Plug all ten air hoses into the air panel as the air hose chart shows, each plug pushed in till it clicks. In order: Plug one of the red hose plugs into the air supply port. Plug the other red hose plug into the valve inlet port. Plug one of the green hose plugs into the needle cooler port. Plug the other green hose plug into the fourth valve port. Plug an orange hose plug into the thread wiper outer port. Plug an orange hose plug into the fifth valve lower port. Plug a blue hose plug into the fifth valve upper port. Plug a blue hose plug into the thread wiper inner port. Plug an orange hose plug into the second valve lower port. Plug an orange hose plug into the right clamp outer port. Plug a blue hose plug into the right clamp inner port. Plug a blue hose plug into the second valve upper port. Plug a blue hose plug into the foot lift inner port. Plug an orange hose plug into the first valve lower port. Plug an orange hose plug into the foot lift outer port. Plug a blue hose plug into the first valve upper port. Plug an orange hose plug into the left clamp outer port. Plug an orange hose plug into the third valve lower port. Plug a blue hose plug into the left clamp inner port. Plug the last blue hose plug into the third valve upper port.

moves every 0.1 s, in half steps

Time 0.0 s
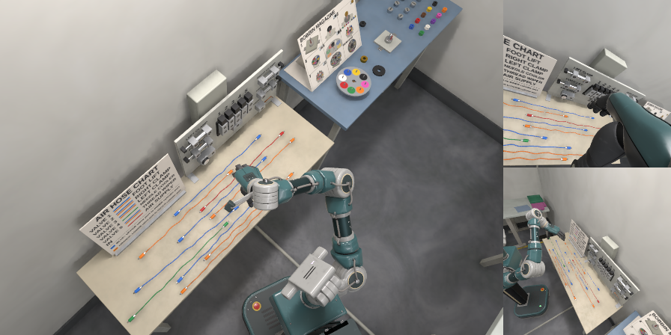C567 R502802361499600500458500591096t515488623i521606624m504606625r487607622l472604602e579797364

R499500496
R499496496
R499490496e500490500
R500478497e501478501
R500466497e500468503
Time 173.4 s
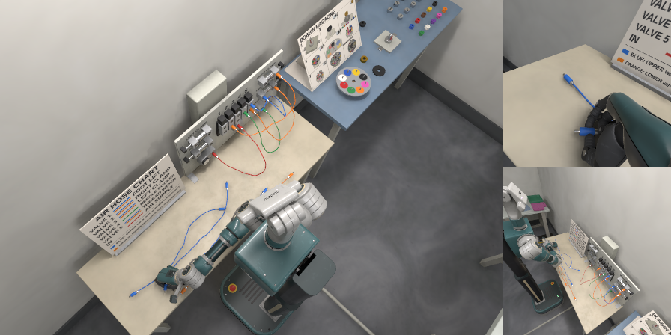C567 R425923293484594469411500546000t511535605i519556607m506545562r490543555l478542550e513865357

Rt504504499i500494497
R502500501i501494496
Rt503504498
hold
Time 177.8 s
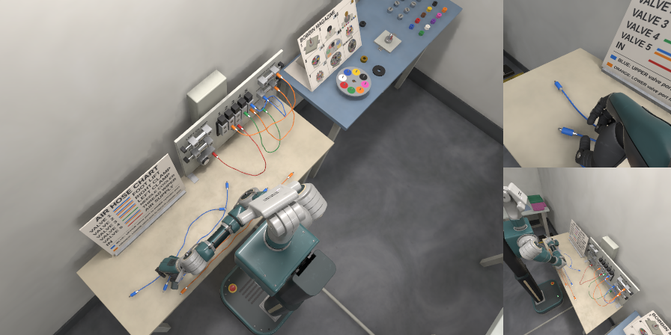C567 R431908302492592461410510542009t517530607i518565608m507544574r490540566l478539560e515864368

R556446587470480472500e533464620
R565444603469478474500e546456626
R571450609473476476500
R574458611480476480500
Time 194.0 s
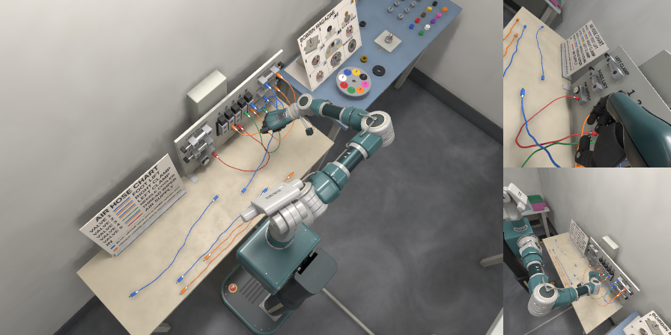C567 R531868445478597505406480474009t518530606i518565608m507543574r490540566l478539560e614780405

R452586408462542497500
R451586410462542497500
R452586411462544497500
R454586412460546496500
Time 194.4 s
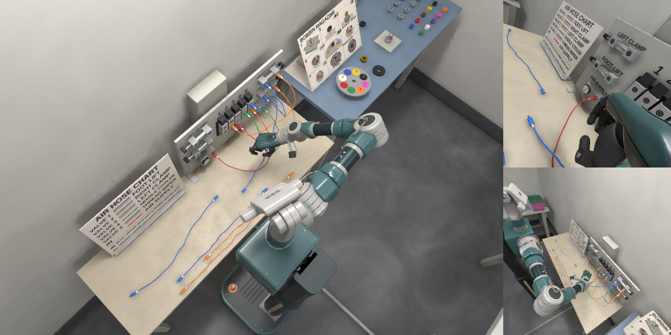C567 R522886426479596485403480510009t518530606i518565608m507543574r490540566l478539560e611788408

R455586417461546494500
R457590423462544493500
R462594433465544492500
R468594446468544491500
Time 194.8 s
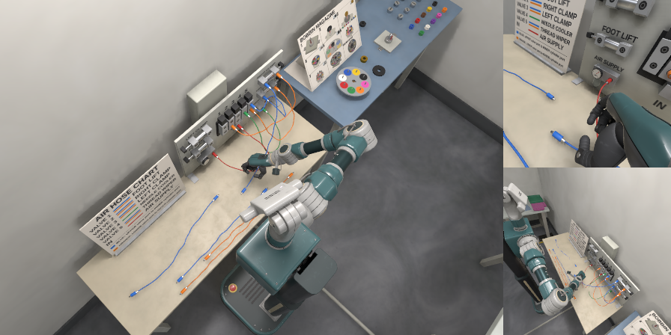C567 R514905411476591467411492545009t518530606i518565608m507543574r490540566l478539560e607804411

R477580462472536492500
R484558476482526495500
R493532489490514496500e488526500
R500514493e493506503
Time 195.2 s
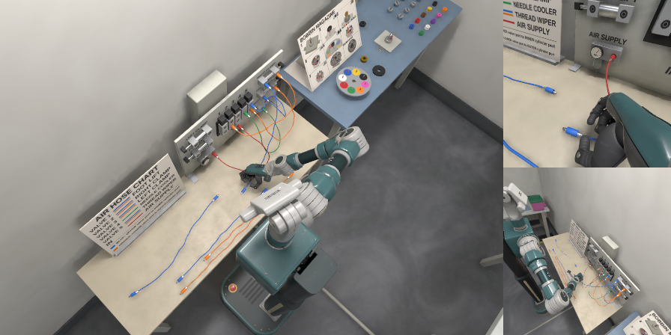C567 R512915406473588460419502559009t518530606i518565608m507543574r490540566l478539560e603816411

hold
hold
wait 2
R497498498
R496498500
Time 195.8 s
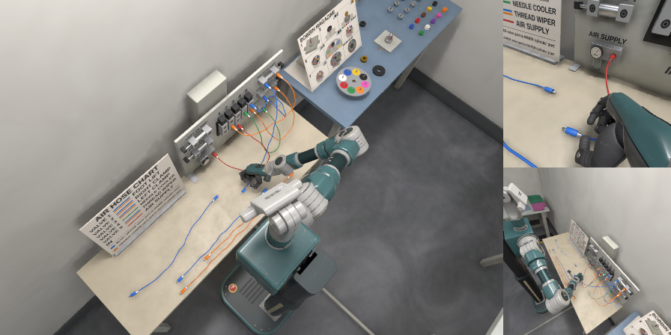C567 R512915406473588460419502559009t518530606i518565608m507543574r490540566l478539560e603815411

hold
hold
R497500498
R492512490500502500500
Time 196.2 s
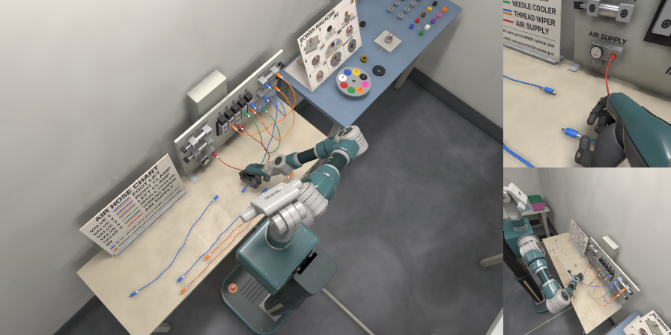C567 R511916406473588460419502559009t518530606i518565608m507543574r490540566l478539560e602815412

R486524481
R482532477e484532499
R481532478e481532500
R486530484e487532494
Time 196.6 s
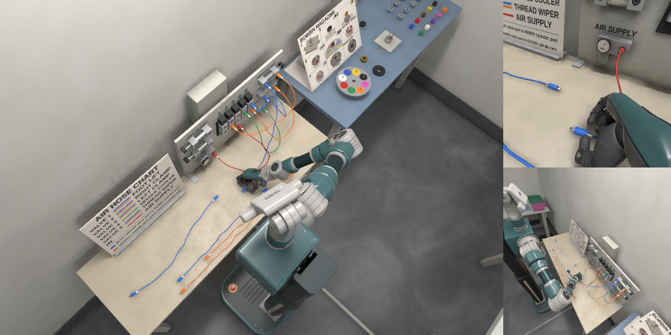C567 R507922402472587460419502559009t518530606i518565608m507543574r490540566l478539560e599821411

R495528490e495528490
R499518494502502501500e498518492
Re500508496
hold
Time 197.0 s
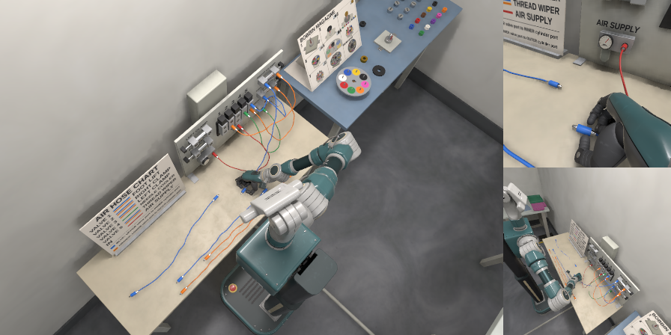C567 R507924402471587461420500560009t518530606i518564607m507543574r490540566l478539560e598825410

hold
R499506494t499502501i500498501
R499504494t499504501i500496501
hold
R499504494t499504500i500496500
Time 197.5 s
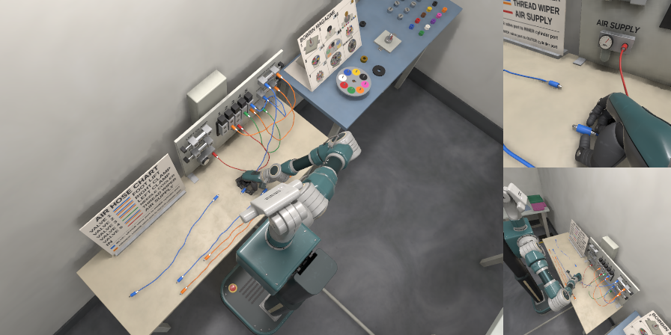C567 R507924402471588461420500560005t518532606i518562607m507543574r490540566l478539560e598824411

Ri500496500
Ri500496500
Rt499498500i500500501
Rt500504498i501495498m500500499r500500499l501501499
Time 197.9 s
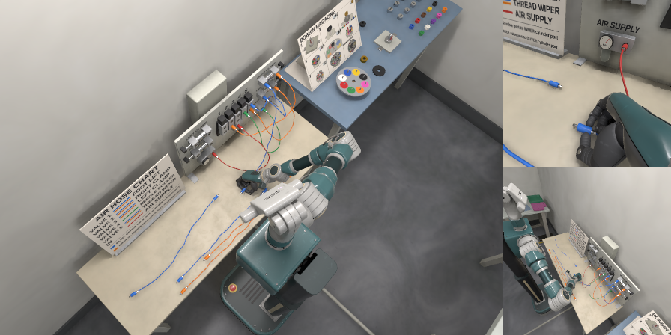C567 R507924402471588461420500560002t518534606i518559607m507543574r490540566l478539560e598824411

R500498496t501510495i502490495m500500497r500500497l501500497
R502490497t501514493i502487493
R502474501t501512495i502489495m500500497r500500497l501500497
R502458504t500507497i501493497m500500497r500500497l501500497
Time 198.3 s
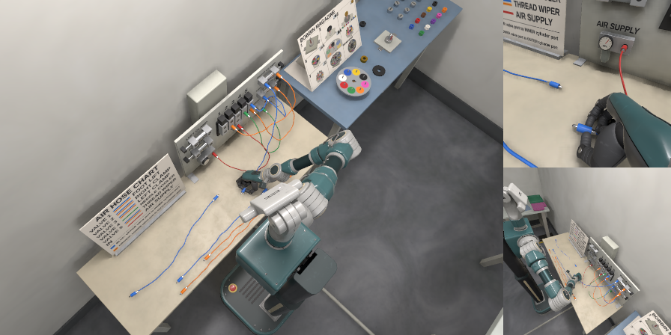C567 R507922402472588461420501560000t518535605i520557607m507543571r490540563l479539557e598822411

R502454504t500505498i500494498m500500497
R503460502m500500497r500500497l500500498
R501476498m500500497r500500497l500500498
R499490497t501506497m500500497l500500498
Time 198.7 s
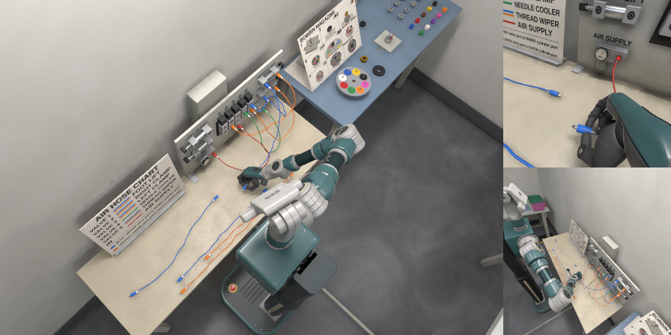C567 R508915403472588461420501560001t517535606i519557608m507544567r490540560l479539554e600816413

Rm500500497r500501497l500501498
hold
Rm500501498l500501499
hold
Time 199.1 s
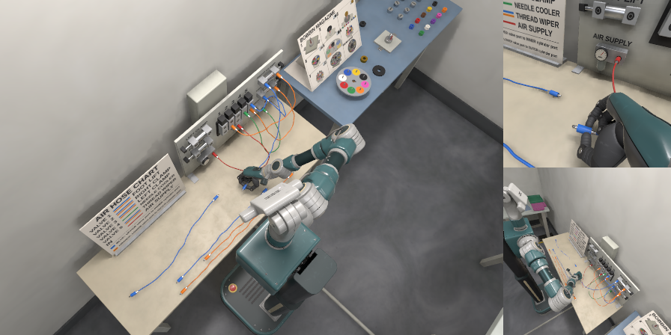C567 R508915403472588461420501560001t518535606i519557608m507544564r490541557l479540552e600815413

R497498498m500501498r500501499l500501499e507506493
Re512510489
hold
Rr499501499l500501500e508508491
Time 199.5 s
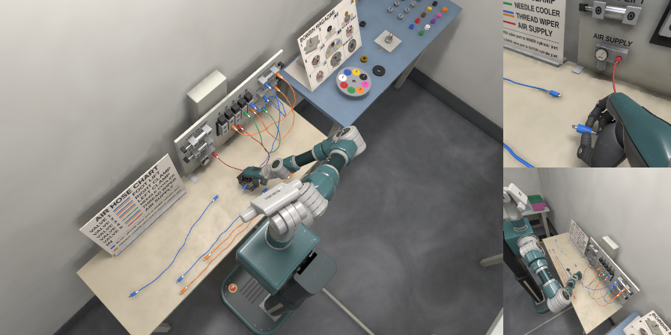C567 R508915403472588461420501560001t518535606i519557608m507545562r490542556l478541551e601817412

hold
R499498497
hold
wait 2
R496490502501496503500
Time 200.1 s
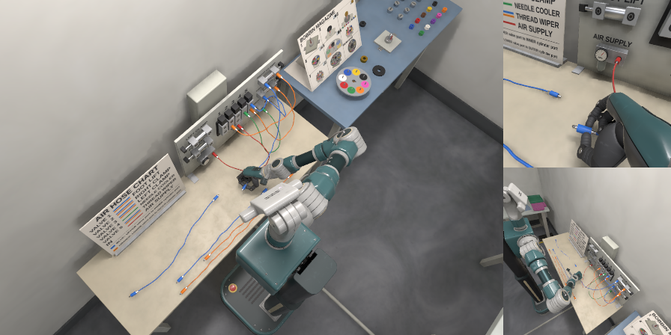C567 R508915403472588461420501560001t518535606i519557608m507545562r489542556l478542551e602817411

R491482506503492507500
R484466514506486513500
R478454517506480516500
R473446521507476519500e514500490
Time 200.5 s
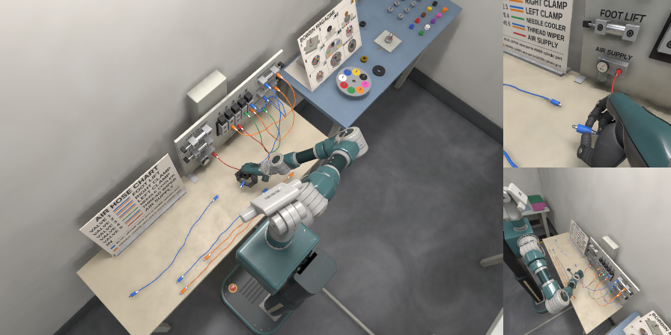C567 R505909405469586461415493552001t518535606i519557608m507545562r489542556l478542551e603816411

R469442523508474521500
R476442520506472520500i501494496r500501500
R477438518503474518500i501494497e507512488
R485440512496476510500e501500498
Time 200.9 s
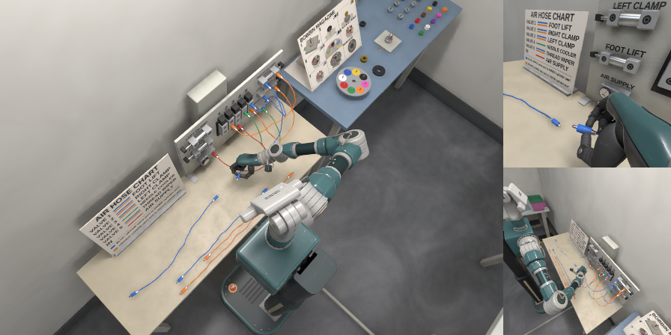C567 R499897410464583458409479535001t518535606i519557607m507545562r490543556l478542551e605818409

R495446504489478502500i501495497e495490508
R500456500487482499500
R504470498489488498500
R502484497495494497500
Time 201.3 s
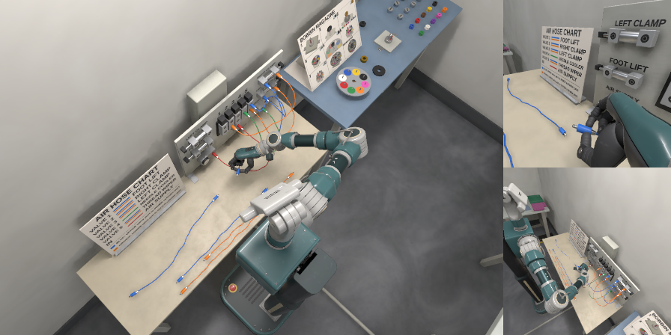C567 R499888410470580447405481525001t518535606i519557607m507545562r490543556l478542551e604815410

R499494497498498499500
hold
hold
R499498497
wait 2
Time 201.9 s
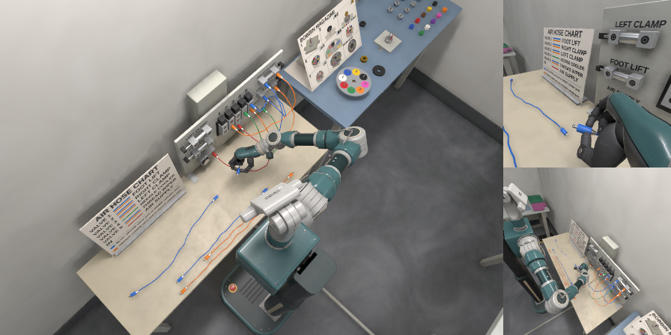C567 R499887410471579446405482524001t518535606i519557607m507545562r490543556l478542551e604815410

Re505518489
Re511532479
Re510542473
Re509544470
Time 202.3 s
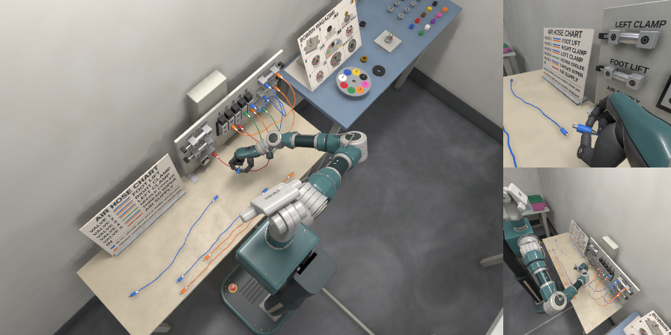C567 R499887410471579446405482524001t518535606i519557607m507545562r490543556l478542551e606820407

Re507548467
Re505554463
Re502560459
Re498566454
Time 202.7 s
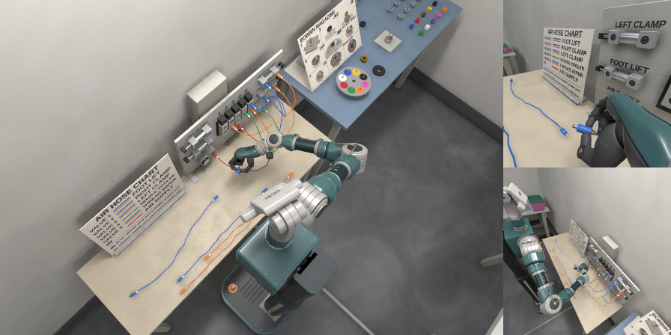C567 R499887410471579446405482524001t518535606i519557607m507545562r490543556l478542551e607830400

Re493570448
Re485572445
Re477574443
Re468574442
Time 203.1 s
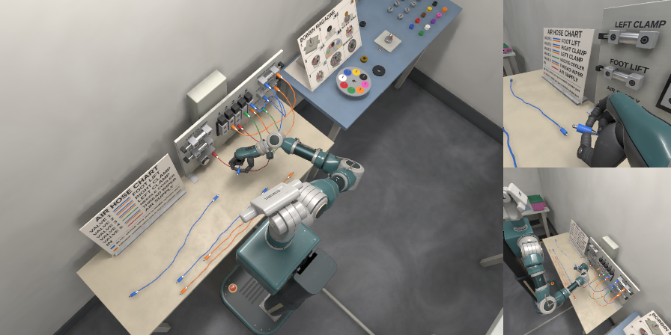C567 R499887410471579446405482525001t518535606i519557607m507545562r490543556l478542551e604845389

R501500498e467564448
Re477536469
hold
R499498497503498499500
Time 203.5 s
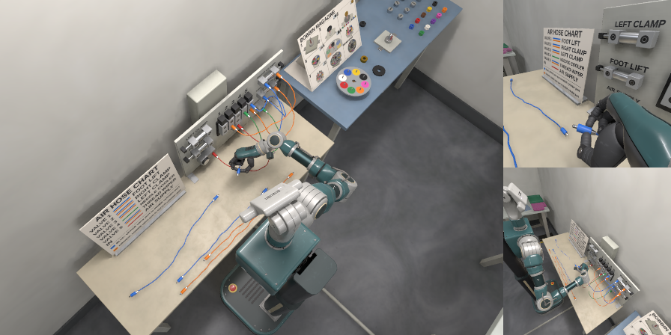C567 R499887410471579446405482525001t518535606i519557607m507545562r490543556l478542551e600853382

hold
hold
R501490498
R502478501498502499500
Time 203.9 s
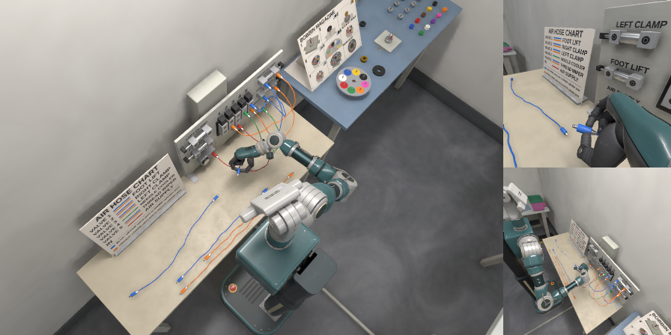C567 R499887410471580447405482524001t518535606i519557607m507545562r490543556l478542551e600853382

R503464502497506498500
R505454503493514496500
R505448503486526491500
R507450504480536487500
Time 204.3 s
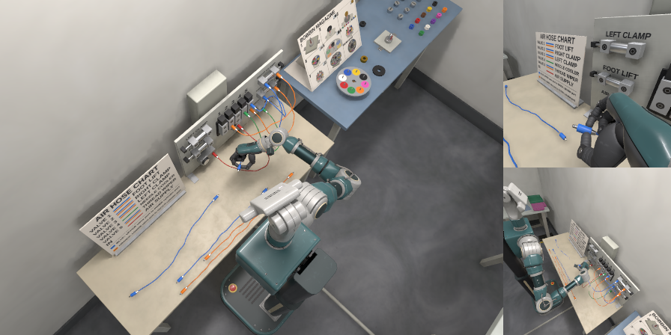C567 R500878412468578445407486534001t518535606i519557607m507545562r490543556l478542551e603850383

R509456508475544487500t500507497i501494497
R514464516474548486500t500508496i502492496
R517474525473550483500t500510495i502491495
R520484532473552483500t501511494i502490494e519486493
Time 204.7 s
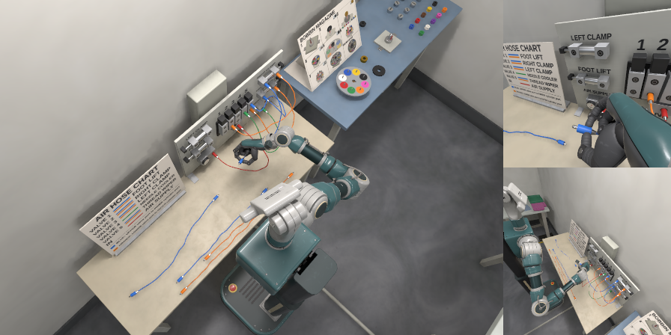C567 R503870416458572444423504563001t517535606i519557607m507545562r490543556l478542551e610844382

R522490536473552483500t502512493i502489493
R523494538475552484500t502514493i502487493
R525496539475550484500t502512494i500489494
R525498539475550484500t502508496i496495497r500500499l500500499
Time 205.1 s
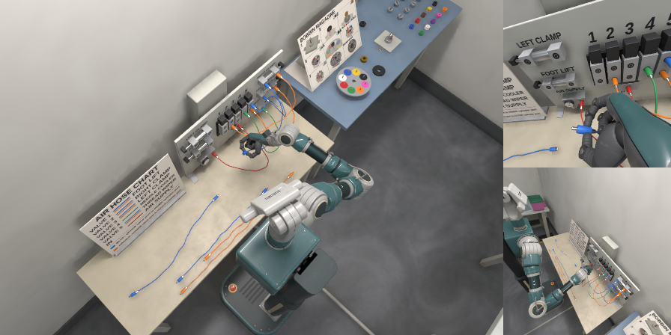C567 R507869424446567449452525584000t516535606i520556607m507545562r490543556l478542551e612843381

R523498538476552485500i500493496
R520498539476552485500t502507496i500494497
R515498540475552487500t502506497i500495497
R507498542476552485500t502507496i501494497
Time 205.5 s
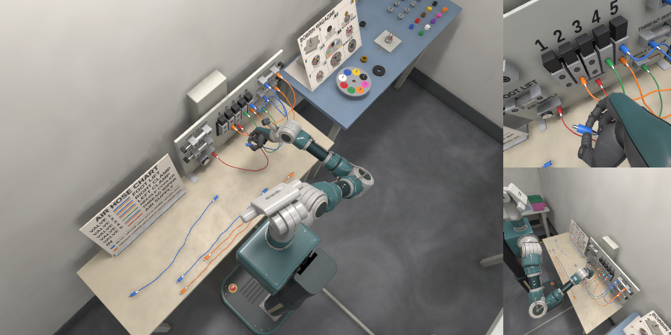C567 R511869433436565459487544589001t517535606i519557607m507545562r490543555l478542550e612842383

R495498542476552485500t502506497i501495497
R484498540476552485500t501507497i501494497
R475500539476552485500t501506497i501495497
R470500536476552485500t501507497i501493497
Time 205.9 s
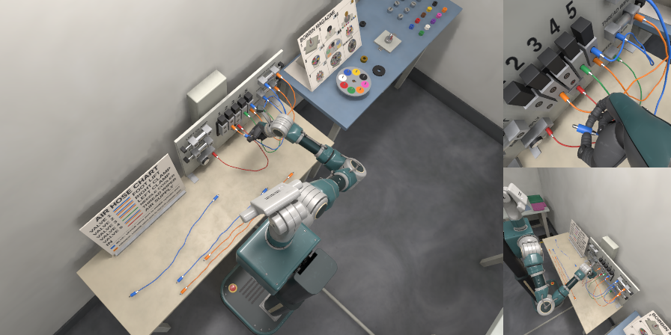C567 R508869442430566473524558578001t517535606i519557607m507545562r490543555l478542550e605842392

R465498532477550488500t502509496i502492496l501500501e433514550
R465498530480546490500t502510495i502491495
R466500528486534491500t502512494i502490494
R468500527492522495500t501508496i500493496
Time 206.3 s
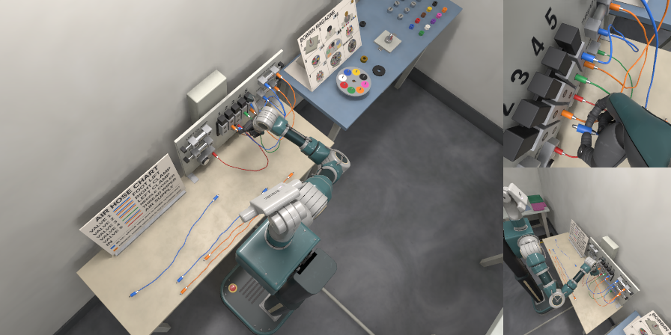C567 R501869450429569486550564558001t517535606i519557607m507545562r490543556l478542551e591844401

R476498520t501506497i500495497
R485498512i501495498
R495498504501500498500
hold
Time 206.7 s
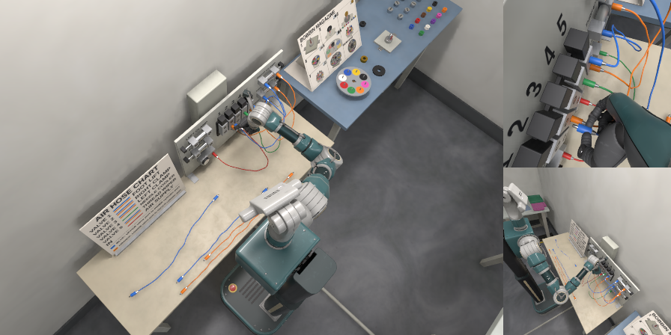C567 R497869453429569487553565555001t517535606i518557608m507545562r490543556l478542551e585845404

hold
hold
hold
hold
R500500496
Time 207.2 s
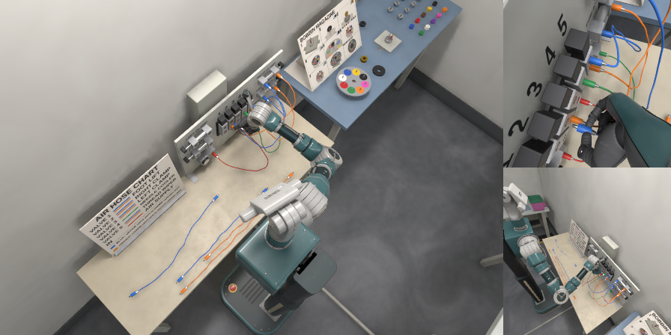C567 R497869453429570488554564555001t517535606i518557608m507545562r490543556l478542551e585845404

hold
hold
hold
R496496502495502497500
R490496508493504493500
